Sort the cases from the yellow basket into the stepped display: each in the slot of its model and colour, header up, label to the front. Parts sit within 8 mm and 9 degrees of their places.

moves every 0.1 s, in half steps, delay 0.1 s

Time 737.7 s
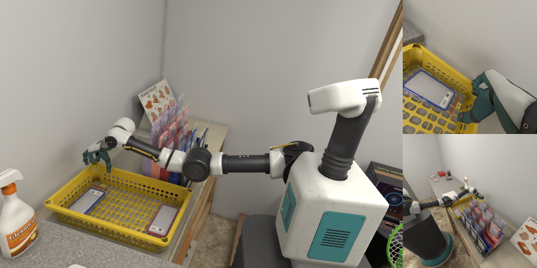C528 R418671477500600500403500526059t515500624i521542564m504606625r490538559l479538554e516632444

hold
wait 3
R503494500
hold
hold
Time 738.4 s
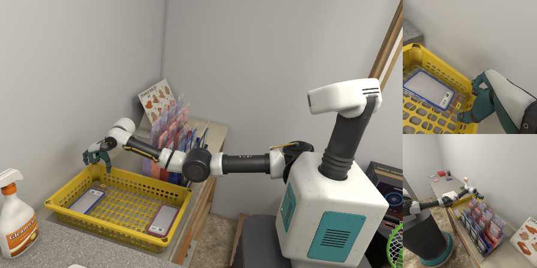C528 R418671477500600501404500526059t515500624i521542564m504606625r490538559l479538554e516633444

hold
Rt500508500m500506499
hold
Rm500506499
hold
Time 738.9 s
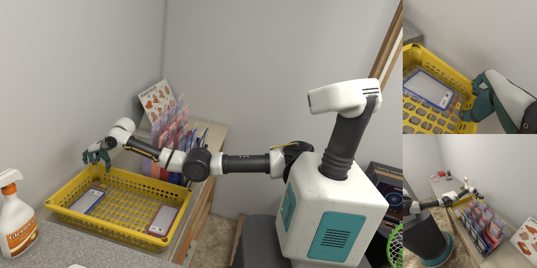C528 R418671477500600500404500526055t515506624i521542564m504612625r490538559l479538554e516632444

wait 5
R504496480
R506500462501498499500
R508504440504494499500
R508510428504492499500
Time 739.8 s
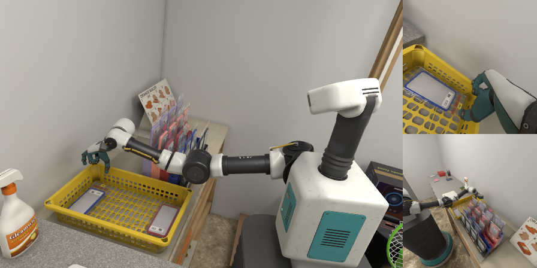C528 R418671474500600501403500526055t515508624i521542564m504613624r490538559l479538554e516634443

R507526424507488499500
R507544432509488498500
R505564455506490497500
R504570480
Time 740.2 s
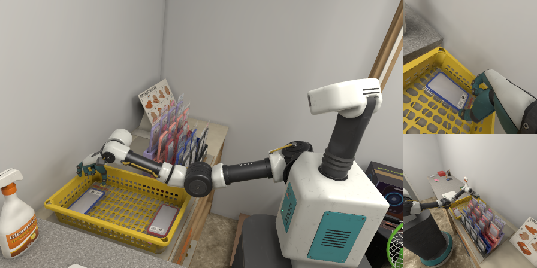C528 R419676460501600506402500519055t515508624i521542564m504613624r490538559l479538554e519642435

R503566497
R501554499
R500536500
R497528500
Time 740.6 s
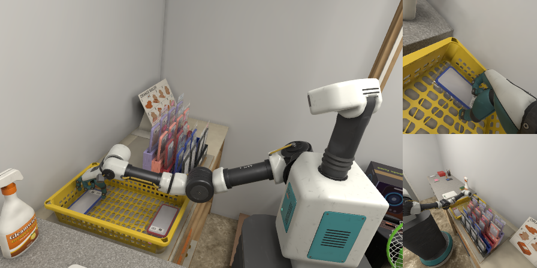C528 R419690458502600506401501517055t515508624i521542564m504613624r490538559l479538554e520645433

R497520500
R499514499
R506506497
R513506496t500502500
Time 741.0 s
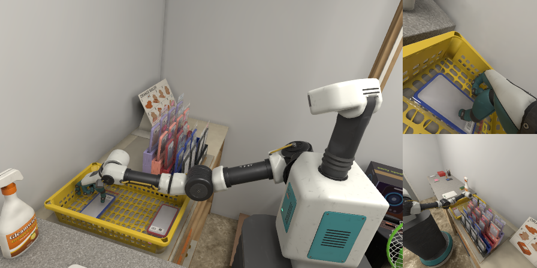C528 R418695458502600506401501517056t515507624i521542564m504613624r490538559l479538554e519643434

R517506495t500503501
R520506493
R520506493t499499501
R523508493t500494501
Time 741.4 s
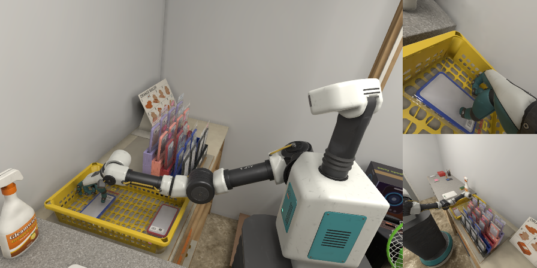C528 R420695458501600506401500517050t515512625i521542564m504613624r490538559l479538554e521647433

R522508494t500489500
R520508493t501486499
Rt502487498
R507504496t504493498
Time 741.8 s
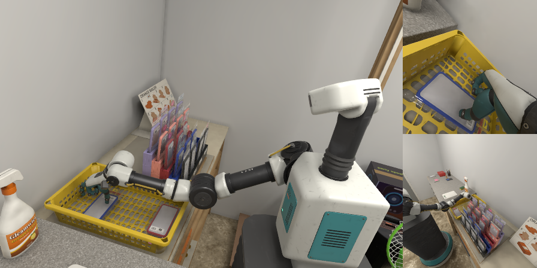C528 R423695457502600506401501517057t514505625i521542564m504613624r490538559l479538554e524652433

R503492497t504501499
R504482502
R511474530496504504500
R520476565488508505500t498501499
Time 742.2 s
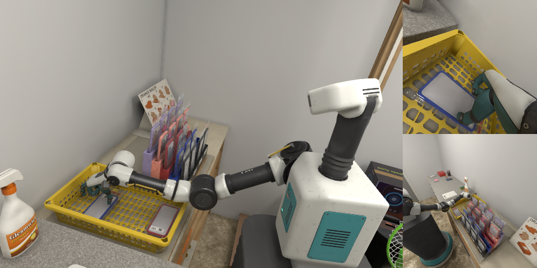C528 R424694457502600506401501517061t518501623i521542564m504613624r490538559l479538554e524652433

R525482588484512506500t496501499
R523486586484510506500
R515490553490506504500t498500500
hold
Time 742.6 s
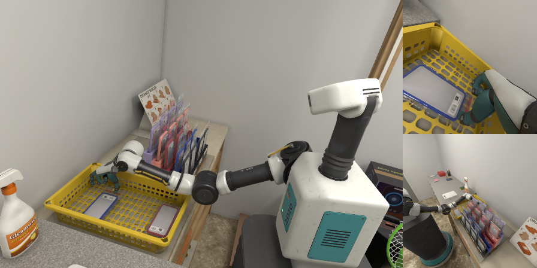C528 R427691472498600497403499523060t515503622i521542564m504613624r490538559l479538554e527654444

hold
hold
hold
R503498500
